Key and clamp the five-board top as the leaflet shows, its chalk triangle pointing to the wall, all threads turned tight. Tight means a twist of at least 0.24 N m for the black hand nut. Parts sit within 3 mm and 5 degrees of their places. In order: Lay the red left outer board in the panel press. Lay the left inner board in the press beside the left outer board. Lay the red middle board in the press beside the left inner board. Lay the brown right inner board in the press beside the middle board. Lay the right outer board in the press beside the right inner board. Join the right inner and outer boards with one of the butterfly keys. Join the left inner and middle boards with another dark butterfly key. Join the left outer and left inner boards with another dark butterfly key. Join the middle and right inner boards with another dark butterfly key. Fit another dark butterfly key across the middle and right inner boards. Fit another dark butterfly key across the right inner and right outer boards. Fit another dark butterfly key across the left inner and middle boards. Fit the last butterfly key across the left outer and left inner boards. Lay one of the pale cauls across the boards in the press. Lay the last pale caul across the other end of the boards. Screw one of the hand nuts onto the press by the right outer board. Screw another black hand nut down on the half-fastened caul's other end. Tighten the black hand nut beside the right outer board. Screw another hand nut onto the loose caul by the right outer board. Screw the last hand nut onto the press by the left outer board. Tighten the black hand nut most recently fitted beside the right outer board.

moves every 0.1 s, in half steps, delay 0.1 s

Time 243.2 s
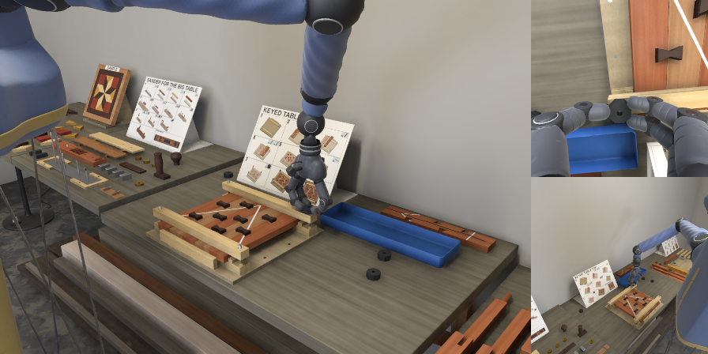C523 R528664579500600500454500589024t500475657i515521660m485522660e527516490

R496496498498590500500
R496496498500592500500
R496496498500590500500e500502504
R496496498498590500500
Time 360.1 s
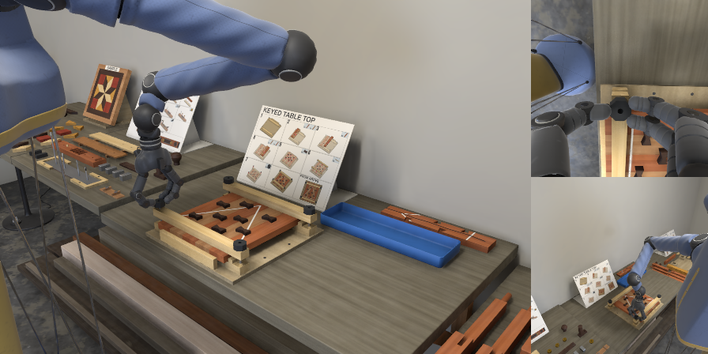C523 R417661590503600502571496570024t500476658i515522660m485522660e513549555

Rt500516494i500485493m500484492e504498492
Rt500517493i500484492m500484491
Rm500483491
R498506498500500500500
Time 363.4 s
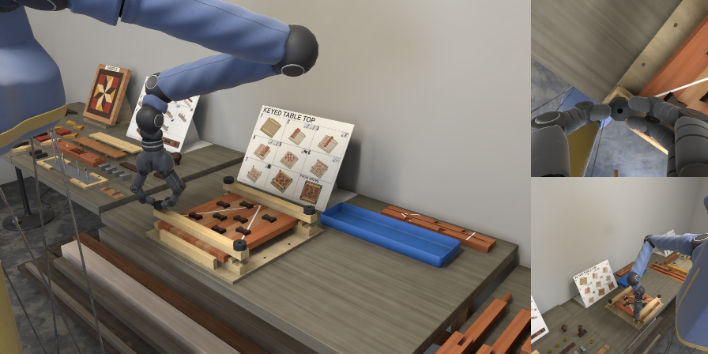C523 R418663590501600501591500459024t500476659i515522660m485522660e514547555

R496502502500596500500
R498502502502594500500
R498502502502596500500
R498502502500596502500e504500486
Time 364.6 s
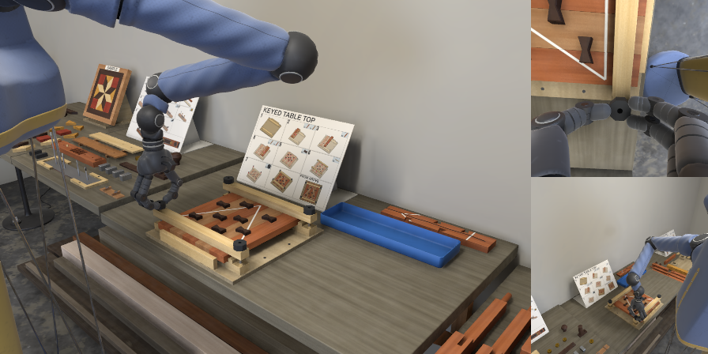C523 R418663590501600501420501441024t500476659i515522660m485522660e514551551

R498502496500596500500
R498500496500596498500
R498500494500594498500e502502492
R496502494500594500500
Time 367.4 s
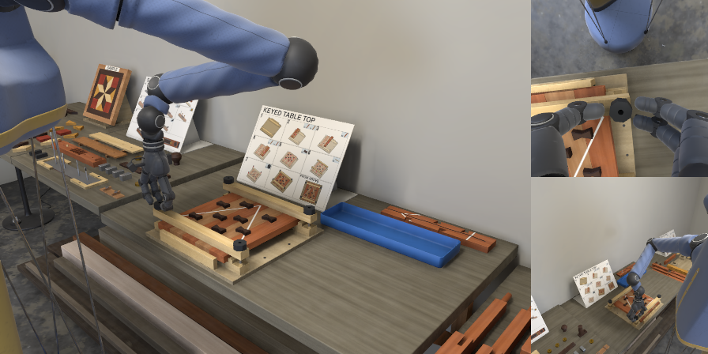C523 R418663590501600500427501569043t500467658i515532660m485532660e513554550

R498498500500412500500
R500498502500412500500
R500498500500410500500
R498496500500410500500e506488498
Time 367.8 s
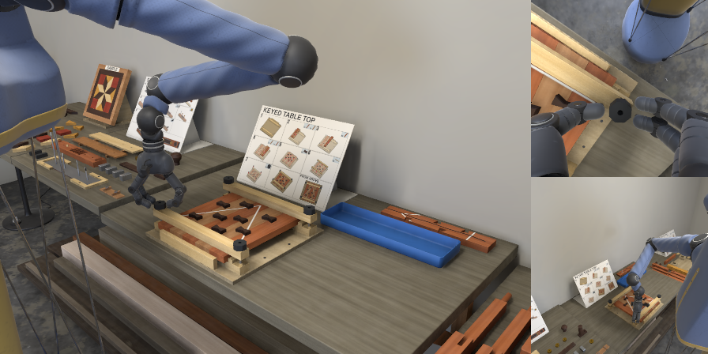C523 R418663590501600500400501506043t500467658i515532660m485532660e513553550

R498498500500412500500
R498498502500410500500
R498498502500410500500
R496498500500412500500e504490500
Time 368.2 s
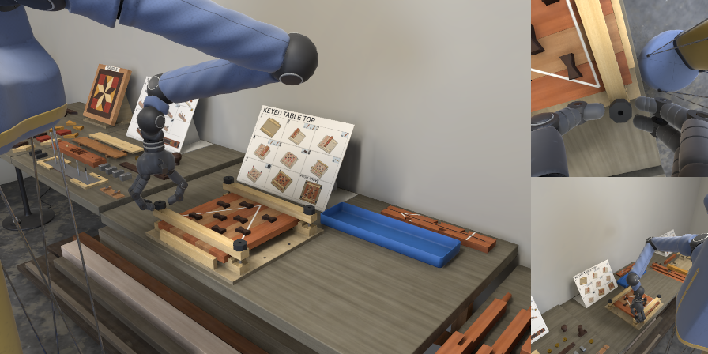C523 R419663590501600500420501441043t500467658i515532660m485532660e513551551

R496498500500412500500
R496496500502412500500
R498496500502412500500
R498498500500410500500e504490500
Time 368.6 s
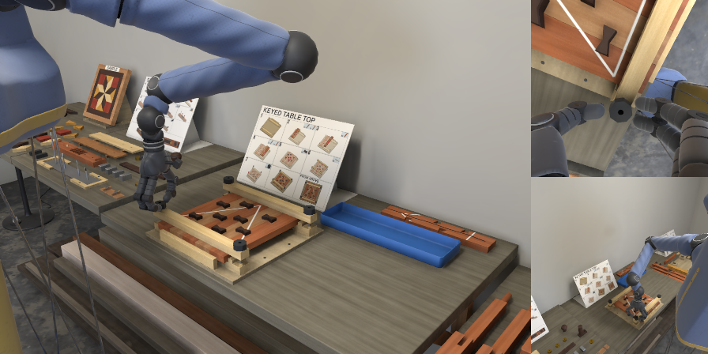C523 R418663590501600501476501403043t500467658i515532660m485532660e514550552

R496498500500410500500
R494498500500412500500
R496498498500412500500
R496498498500412500500e504488498
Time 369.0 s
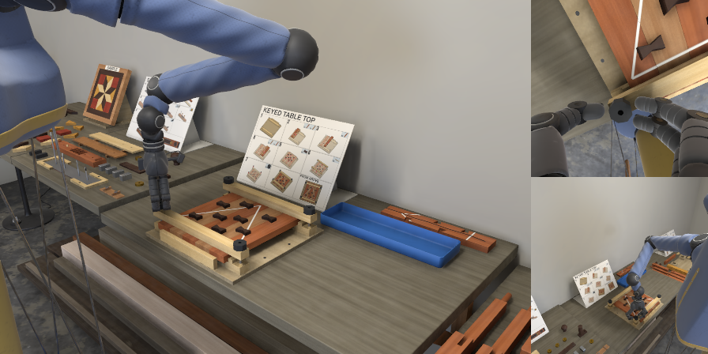C523 R418663591501600501544500410043t500467658i515532660m485532660e514549554

R496498498500412500500
R496496500502412500500
R496498498500410500500
R496498498500410500500
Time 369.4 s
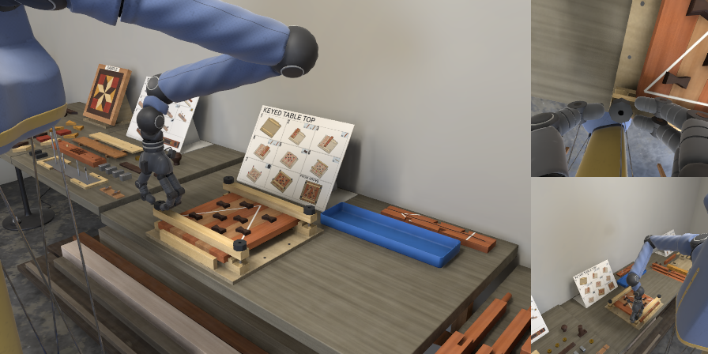C523 R418663591500600501595500467043t500467658i515532660m485532660e514547555

R496498498500412500500e504488500
R498498496500410500500t500507500i500494500m500494500
R498496496500410500500t500512500i500488500m500488500
R498496496500424500500t500508500i500492500m500492500
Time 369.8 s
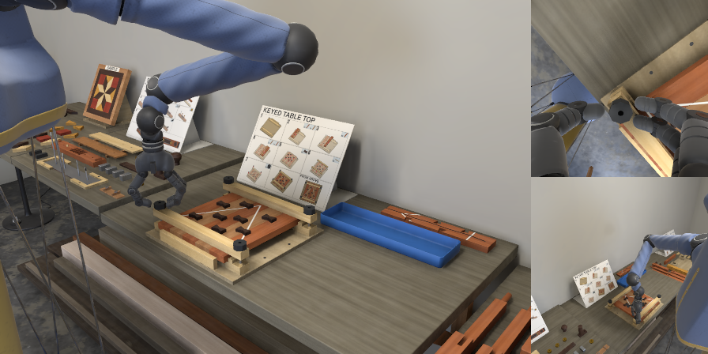C523 R417664590500600501596500527037t500470659i515529660m485529660e514546556

R496498498500458500500t500504498i500497499m500497499
R498498500500488500500t500508494i500495496m500495496
R498498500t500514492i500490494m500490494
Rt500510495i500493497m500492496
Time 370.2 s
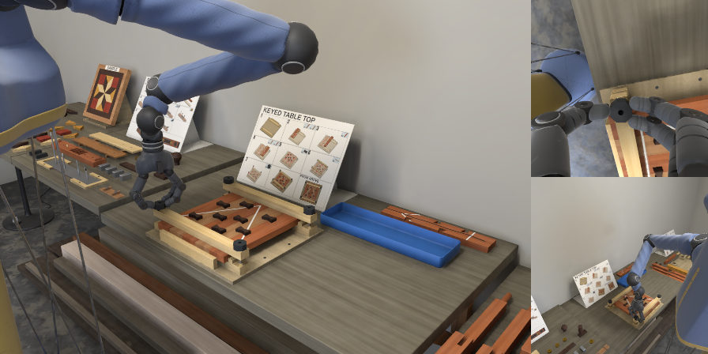C523 R417664590500600500585500553025t500476657i515523659m485524659e514546556

R498496500500512500500t500512494i500492496m500490495
R498496500500546500500t500513493i500491496m500489495e504496494
R498496500500578500500i500490495m500488494
R498496502500590500500
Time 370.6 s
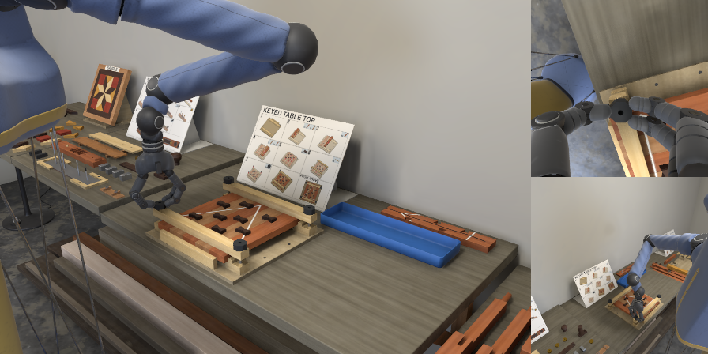C523 R417664590500600501595499531024t500477657i515523658m485524659e514546556

R498496500500590500500t500517492i500486495m500484494
R498496500500588500500e504500488
R498496500500588500500
R498498500500590500500
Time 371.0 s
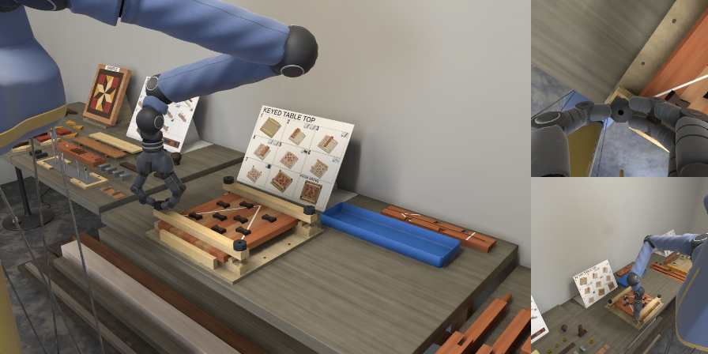C523 R418663591501600501593499462024t500477658i515523659m485524660e513548556

R500498500502592500500
R500498498502590500500e508500482
R500498498500590502500
R500498498500590502500
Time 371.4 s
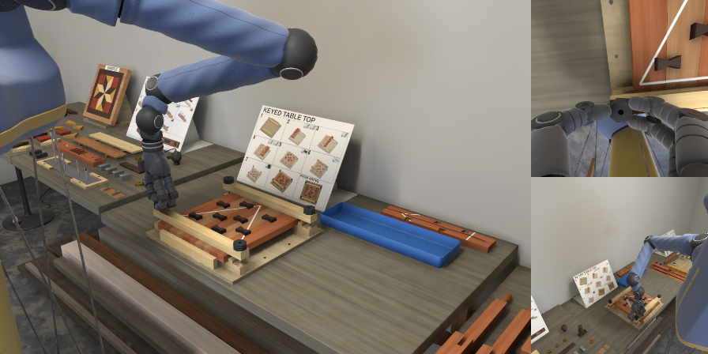C523 R418663591501600501547500412024t500477658i515523660m485524660e513549554

R498498498502592500500
R498498498502588500500e504500488
R498498496502588500500
R498498496500590500500
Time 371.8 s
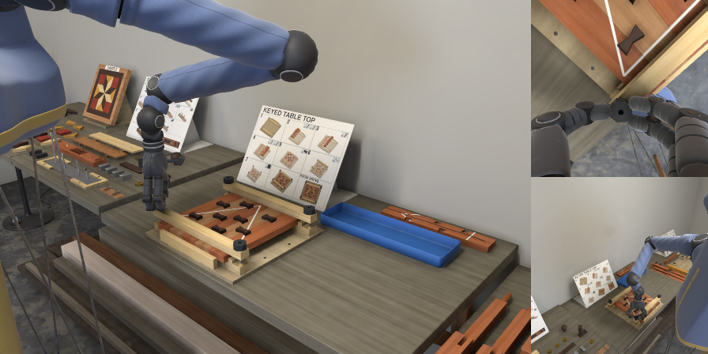C523 R418663591501600500479501402024t500477658i515523660m485524660e514550553

R498498496500592500500
R498498496502590498500e502502488
R496498496502588498500
R496498496500590500500
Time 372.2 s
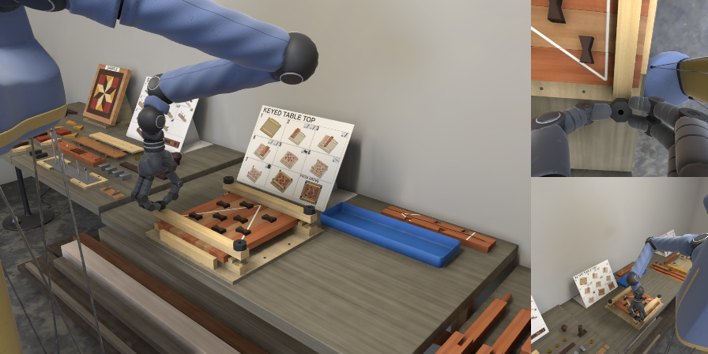C523 R419663590501600500421501439024t500477658i515522660m485524660e513551551

R496498496500590500500e504502488
R496498496500590498500
R496498496500588498500
R494498496500588498500e502500496
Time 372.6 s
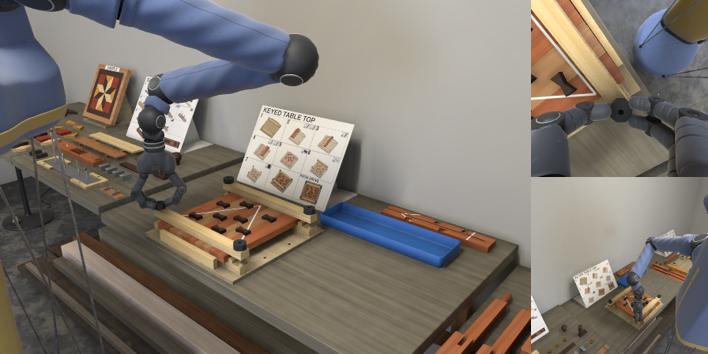C523 R419663590500600500400501505024t500477658i515522660m485524660e513553550

R494498496500590498500t500516492i500487494m500485492e504480514
R494498498500590498500e504482512
R494498498500590498500
R494498498500588500500e500502492
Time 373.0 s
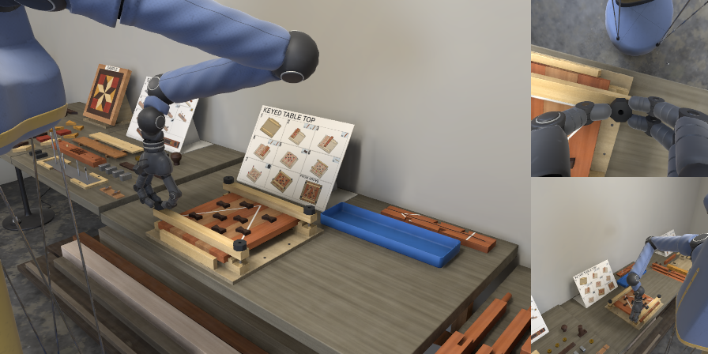C523 R418663590500600500427500568024t500477658i515522660m485524660e514551551

R494498498500590500500
R494498498500590498500
R494498500498588498500t500511495i500491496m500490495e500506496
R494498500498588500500t500502499i500498499m500497499
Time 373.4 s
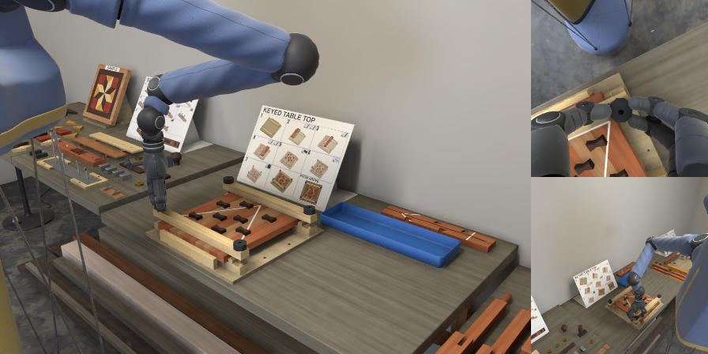C523 R418664590500600501487499599024t500477658i515523660m485524660e513552551

R494498500500578500500t500499500i500501500m500501500
R496498500500544500500t500497500i500503500m500502500e502498494
Rt500496500i500504500m500504500
Rt500494501i500506500m500505500
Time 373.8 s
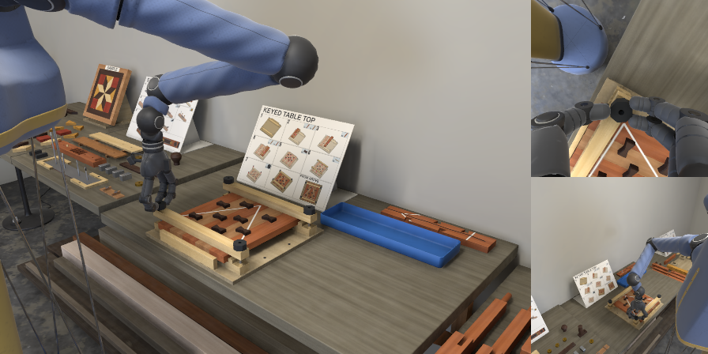C523 R417664590500600500532500595028t500474658i515524660m485525661e513552550

Rt500493500i500507500m500507500
Ri500505500m500504500
hold
hold
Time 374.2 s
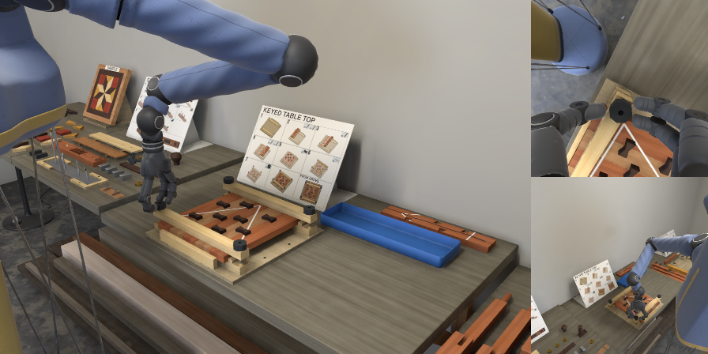C523 R417664590500600500532500595041t500467658i515531660m485531661e513552550

R498498498500462500500m500500499
R498498498500422500500
R498498498500410500500e504490498
R498498498500410500500
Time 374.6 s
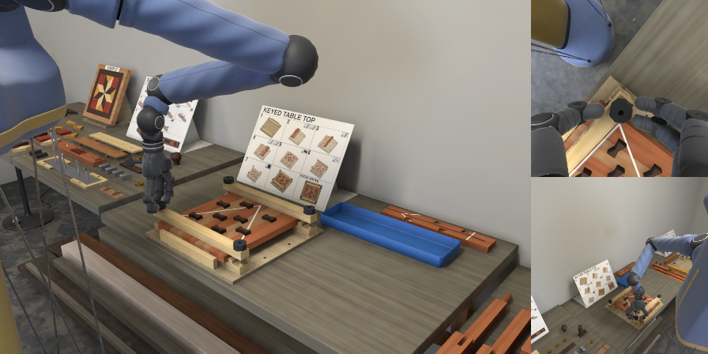C523 R418664590500600500494500600042t500467658i515532660m485531660e513552551

R500498498500410500500
R500498496500410500500e506490498
R500498498502410498500
R498496500502410498500
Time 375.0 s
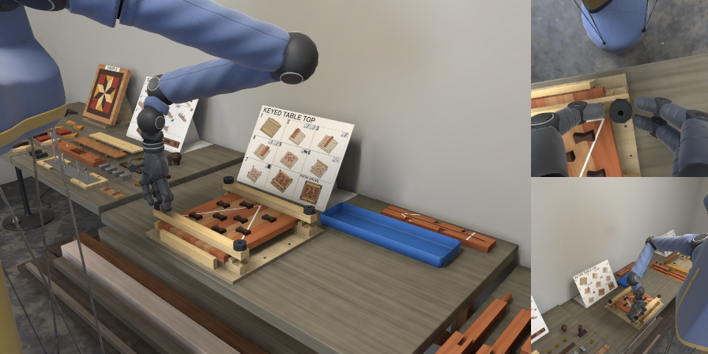C523 R418664589500600500431500572042t500467658i515532660m485531660e514550552

R498496500500410500500
R500498500498412500500e504488498
R500498500500410500500
R498498500500410500500
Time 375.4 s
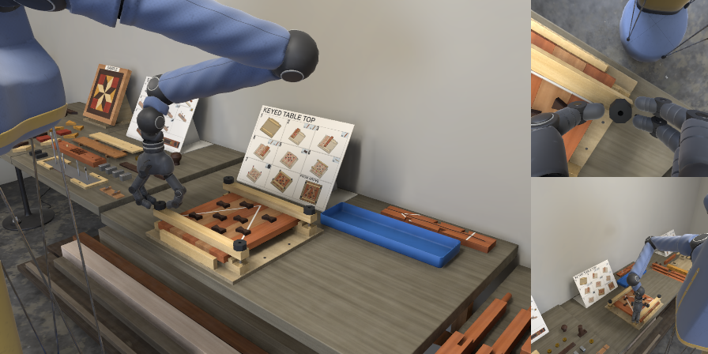C523 R418664590501600500401501511042t500467658i515532660m485531660e514549553

R498498500500412498500e504494502
R498496502500410500500
R498496502500410500500e504488500
R498498500500410500500
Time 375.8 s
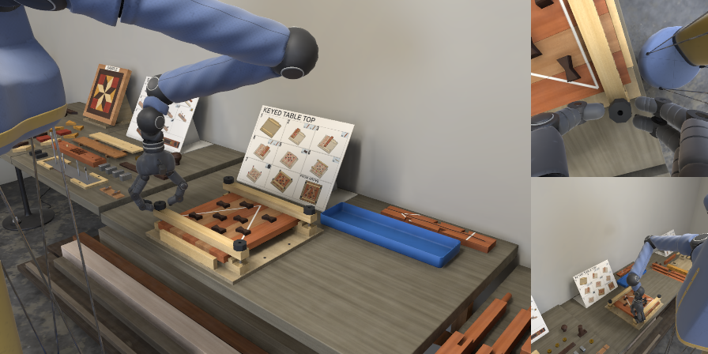C523 R419664590501600500417501444042t500467658i515532660m485531660e514547555

R496498500500410500500
R496498500502412500500
R496498500502412500500e504488498
R496498500500412498500
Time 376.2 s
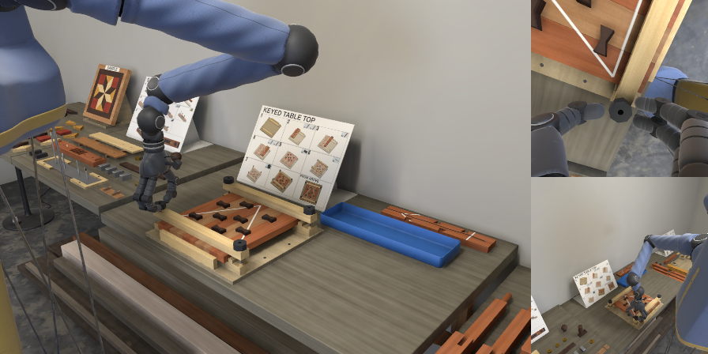C523 R418664590501600501472501404042t500467658i515532660m485531660e514546556

R498496500500410498500
R496496500500410500500
R496498498500410500500
R496498498500410500500e504490498
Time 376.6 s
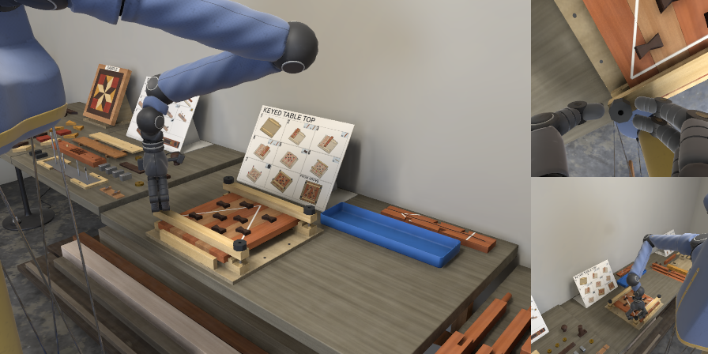C523 R418664591501600501541501409042t500467658i515532660m485531660e514545557

R496498498500410500500
R496498500500410500500
R496496500500412500500e504488498
R496496498500410500500
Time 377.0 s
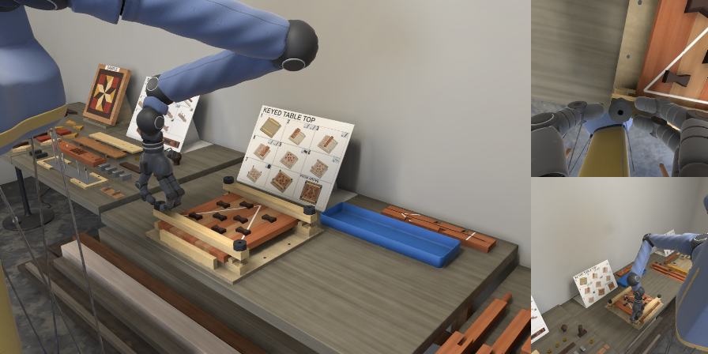C523 R418664591501600501590500457042t500467658i515532660m485531660e514543559

R496498496500410500500
R496498496500412500500t500505500i500496500m500496500
R496498496500412500500t500512500i500488500m500488500e504488500
R496498498500418500500t500505499i500496499m500497499
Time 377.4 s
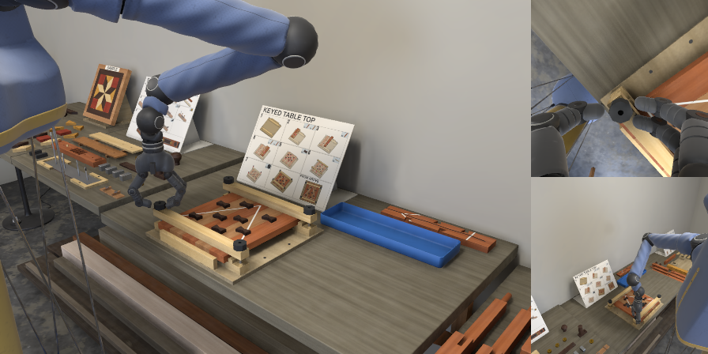C523 R417664590500600501597500525038t500469658i515530660m485530660e514542560

R498496500500450500500t500501500i500498500m500498500
R498496498500484500500t500496500i500498500m500499500
Rt500505498i500492498m500492498
Rt500512494i500487495m500487495
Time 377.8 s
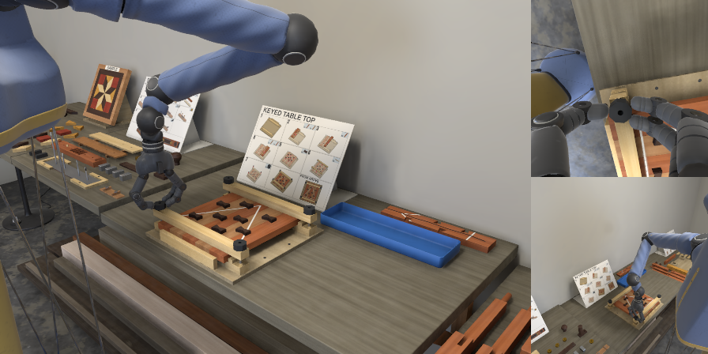C523 R417664590500600501584500554029t500473658i515523660m485524660e514541560

Rt500517491i500485493m500484493
R496498498500506500500
R496498498500538500500t500516492i500485493m500483493
R496498498500574500500
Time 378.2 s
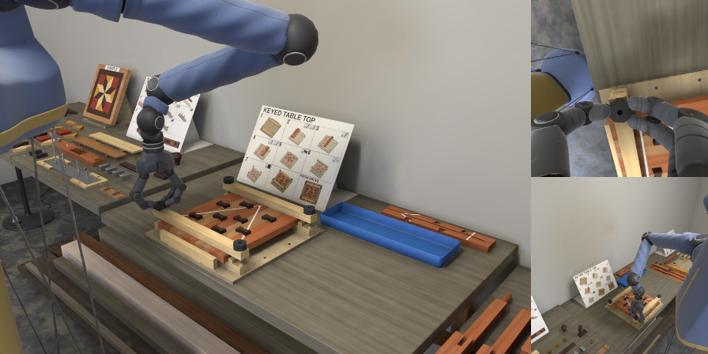C523 R418664590500600501591499542024t500476657i515521659m485523660e514542559

R496498500500588500500e504504490
R496498500500592500500i500484492m500483492
R496498500500592502500
R496498500500592502500e506504482
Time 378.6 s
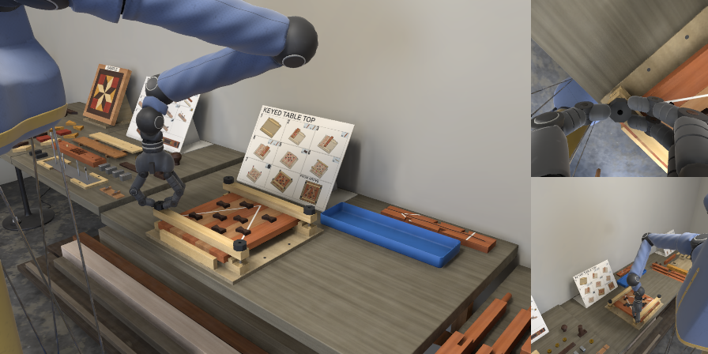C523 R418664590501600501599499484024t500476657i515521660m485523660e514543558

R496498500500590500500
R496498500500592500500
R496498500502592502500e506502480
R498498500502592500500
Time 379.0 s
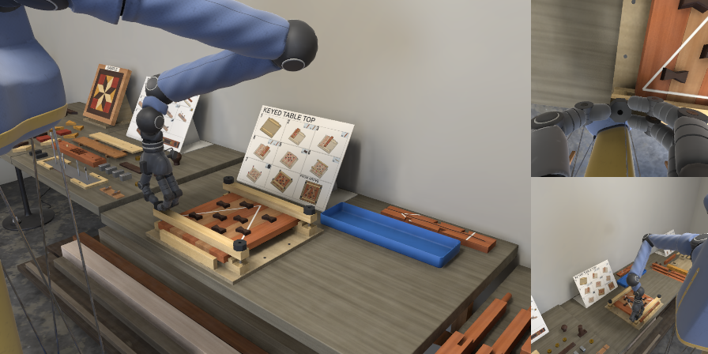C523 R418664590501600501565500424024t500476657i515521660m485523660e514545558

R498498500500590500500
R498498500500592500500
R498498498502592500500e506502482
R498498498502590500500
